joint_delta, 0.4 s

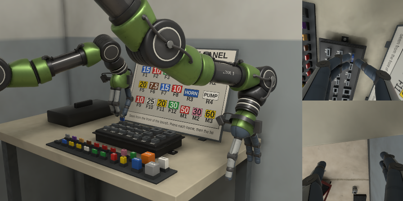R joints 18 38 40 -13 -116 -19, 569 -399 5, 0 0 -100, 100 0 0, 126, tips 0 -75 146, 12 74 147, -12 74 147. L joints -23 11 94 -19 -71 -150, 563 52 84, -2 0 -100, 99 11 -2, 11, tips 0 14 145, 12 -13 146, -12 -13 147. Torso joints 753. Base. Camera -225 -773 376, 73 64 -22, 66 -75 -1

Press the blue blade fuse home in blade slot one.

L504489516525521454499t500499500i500500500m500501500 B500500500
